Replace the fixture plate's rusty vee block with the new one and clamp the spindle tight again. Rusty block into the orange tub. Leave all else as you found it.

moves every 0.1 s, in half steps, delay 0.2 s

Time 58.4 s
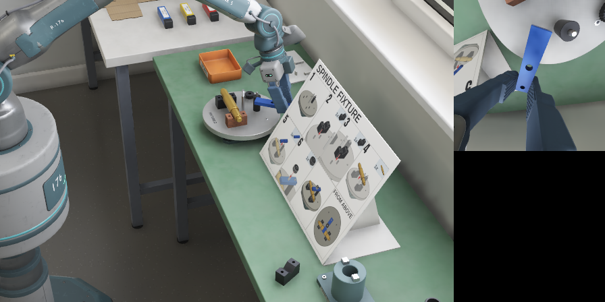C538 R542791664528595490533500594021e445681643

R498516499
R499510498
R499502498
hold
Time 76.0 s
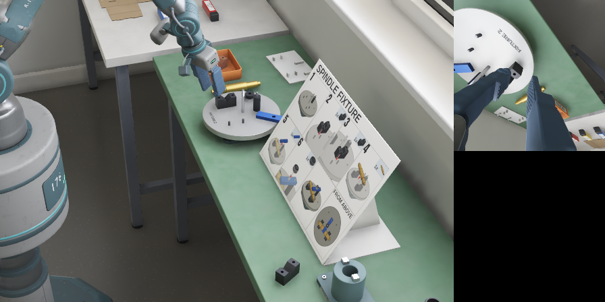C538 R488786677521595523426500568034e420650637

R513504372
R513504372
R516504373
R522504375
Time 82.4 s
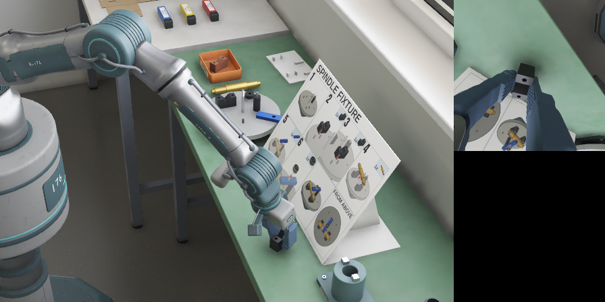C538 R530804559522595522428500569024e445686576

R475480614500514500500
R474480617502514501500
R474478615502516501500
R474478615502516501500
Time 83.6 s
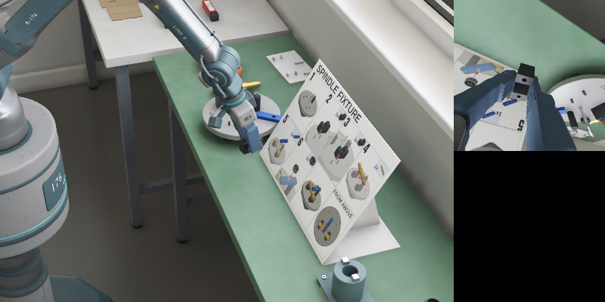C538 R515789629528595514455500589024e432657617

R476486610502516501500
R478496598502514499500
R483516564502508499500
R491530531502504501500
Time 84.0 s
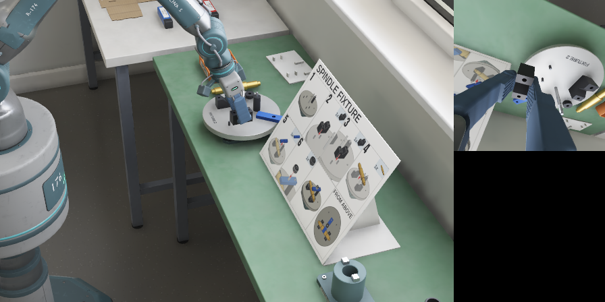C538 R509786657530595510467500595024e427654634

R496522507
hold
hold
hold
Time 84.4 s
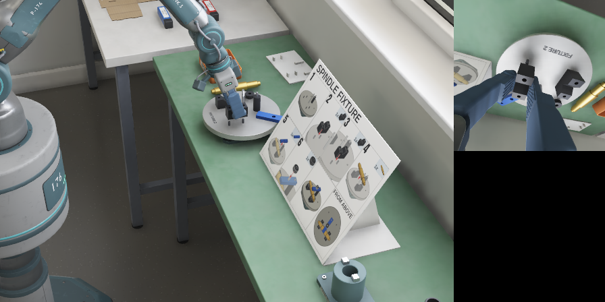C538 R507791664530595510470500595024e429657637

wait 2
R499496498
R497496495
R497496495
hold
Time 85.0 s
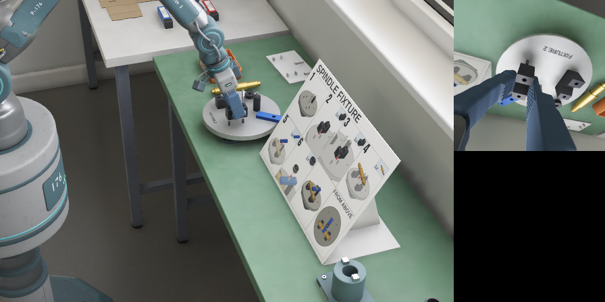C538 R507791663530595510470500595024e429657637

hold
R498506499
R496514499501500498500
R496516499
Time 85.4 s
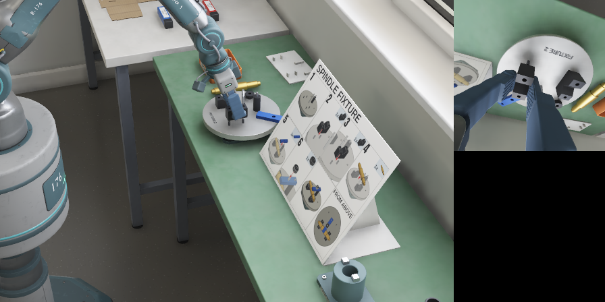C538 R507791663530595510470500595024e429657637

R497512497
R499514498
R499516498
hold
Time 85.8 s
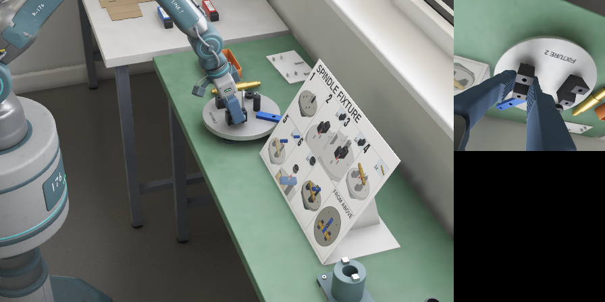C538 R507795663530595510470500595024e431660637

hold
R498500499500500500510
hold
hold
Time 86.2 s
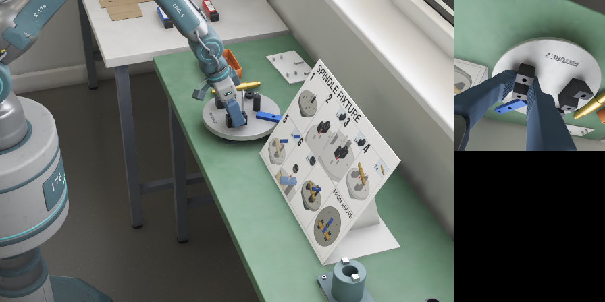C538 R507797663530595510470499595024e432660638

hold
hold
R496494499
R496488501
R497474503
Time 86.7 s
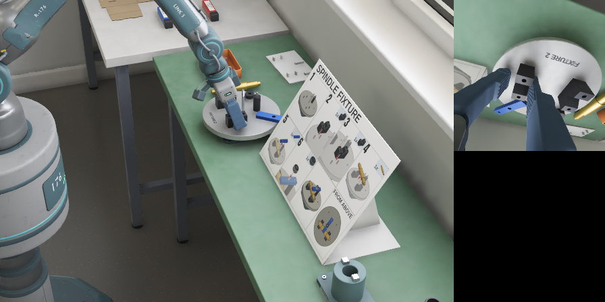C538 R507797663530595510470500595034e432661638

R498464501
R499458498
R496458499
R492450512501500502500
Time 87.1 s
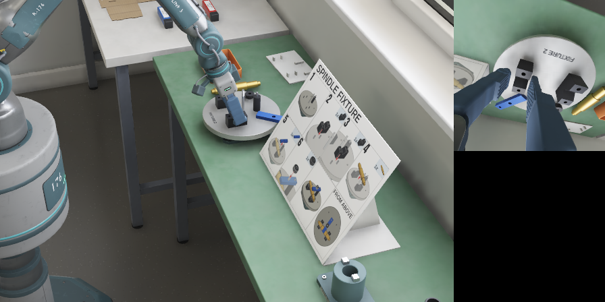C538 R507793664530595510470500595034e429658637

R483448530500500506500
R467470561503498511500
R457498590504498516503
R461514605505498518500
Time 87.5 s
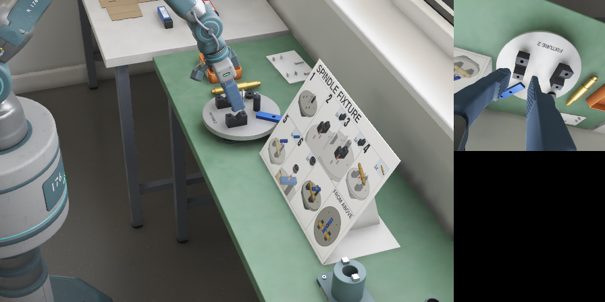C538 R505783667528595510470499595034e424653637

R470516610505498520500
R487516609505498520500
R505514610506498521500
R523514607506498521500
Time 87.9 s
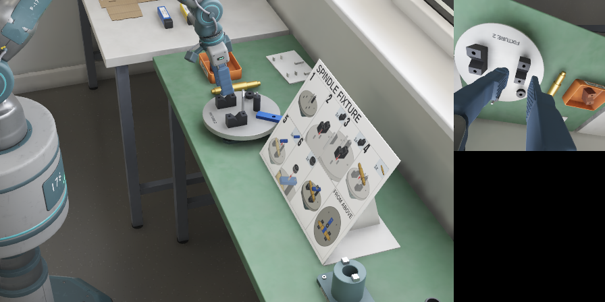C538 R497785691514598513469492595037e426660650

R535516602507498519500
R535532585506498514503
R531548563505498512500
R519552535
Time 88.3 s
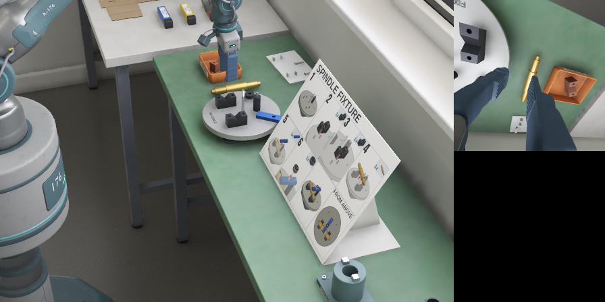C538 R501789712500599516470485594037e433673659

R507544512504500501500
R500522500
R499506498
hold
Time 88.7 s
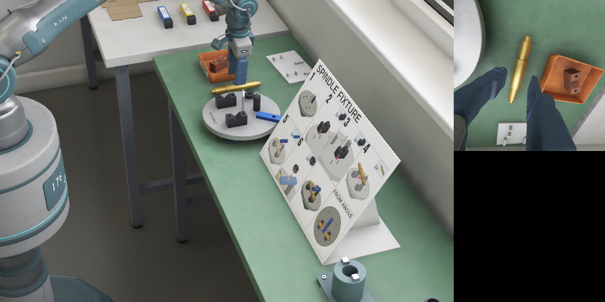C538 R506799721494598517470482594040e439689664

hold
R499514498
R499528496501500498496
R499532496
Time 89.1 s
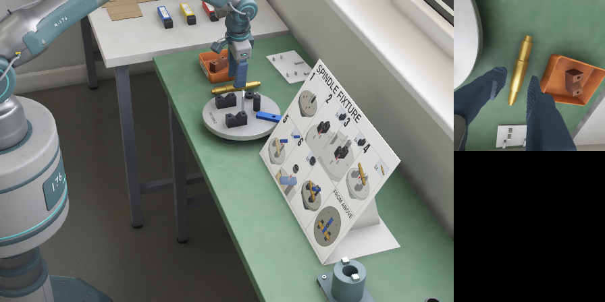C538 R506801721495598518470481594040e439690664

R499522498500500500493
R499516496
R497514495
R497510495
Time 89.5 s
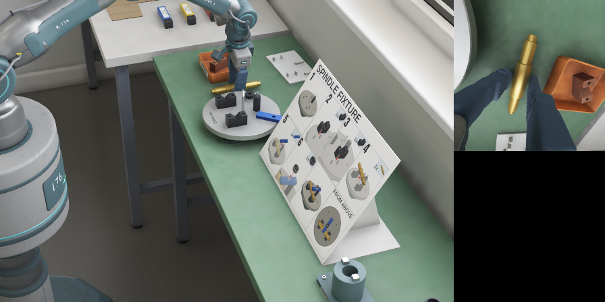C538 R506807721495598518470481594033e441694665

hold
hold
R499496498501500498467
hold
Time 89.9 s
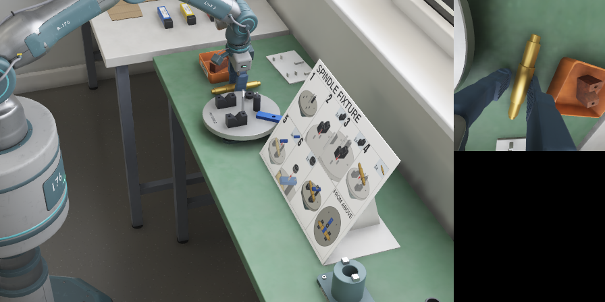C538 R506810720495598518470481594033e441695665

hold
hold
hold
hold
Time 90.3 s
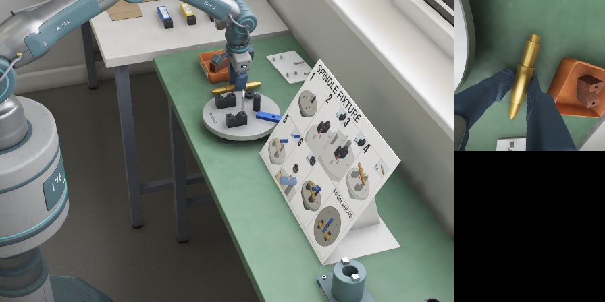C538 R506809720495598518470481594025e441694665

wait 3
R498488499
R496476499500502500500
R498446493500506500500
R495420482498514499500
R486418454497540497500
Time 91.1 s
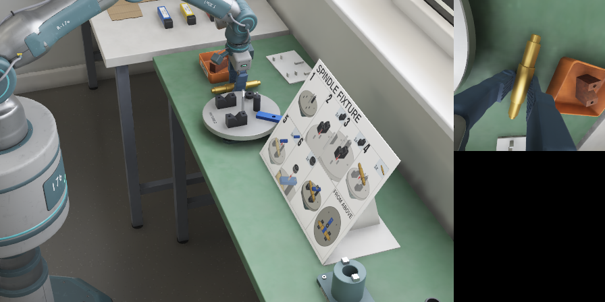C538 R506807720495598518471481594025e440691664

R474434426495566496500
R466448411497580495500
R462456410499582496500
R462458410502582494500
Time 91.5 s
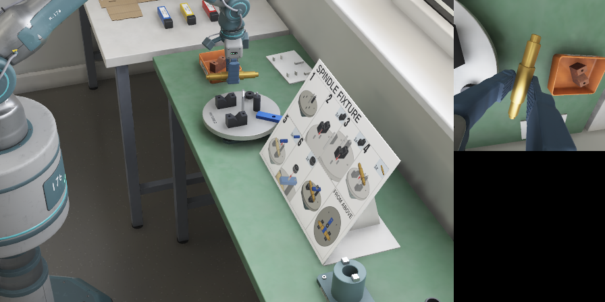C538 R503792709504599517507483598025e432670656

R473458409502584492500
R492458406506584493500
R515462406509582492500
R538478413510574493500
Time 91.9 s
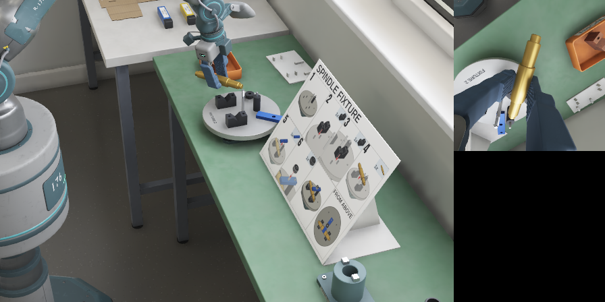C538 R496784689518597513563478574025e422655646

R547498426510562493500
R533526453506538495500
R512540481501516496500
R502528494
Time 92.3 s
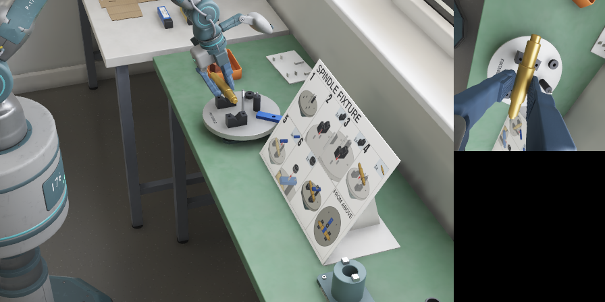C538 R504782672529595510590470532025e424654640

hold
hold
hold
R506504502501500502500
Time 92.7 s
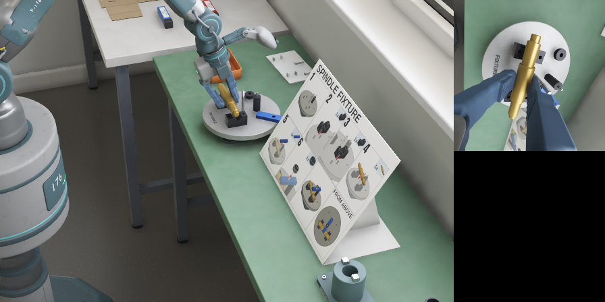C538 R505788671530595508590469529025e426656641

R513512506
R509514505
R500510500
R498508499
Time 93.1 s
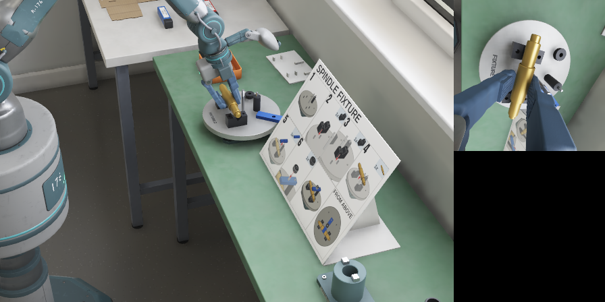C538 R507790672529595509591470529025e428658641

R498506499
R498498499
hold
hold
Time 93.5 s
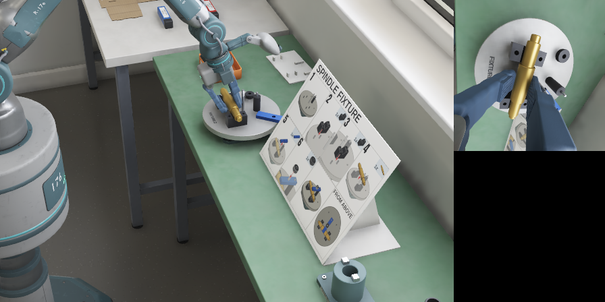C538 R507793672529595509591469529025e429660642

R498498499500500500510
hold
hold
hold
R500492500
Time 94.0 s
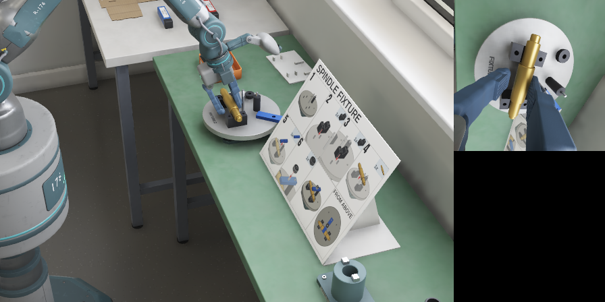C538 R507793672529595509591469529035e429660642

R500484500
R497468497
R491456495
R494446492498494499500
